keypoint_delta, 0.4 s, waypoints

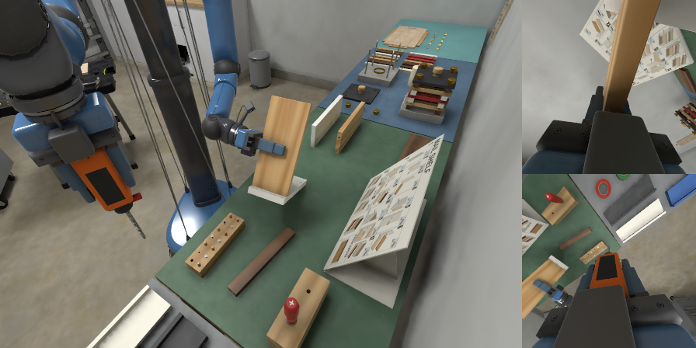R -242 272 274, 0 100 -1, -88 0 -48, 46. L 25 481 584, 89 8 -45, 34 54 77, 22. Base. Camera 1557, -5 70 71, 100 7 0

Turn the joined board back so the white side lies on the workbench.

R500498501492501496508501505 L496540495497477488509509518 B500500500
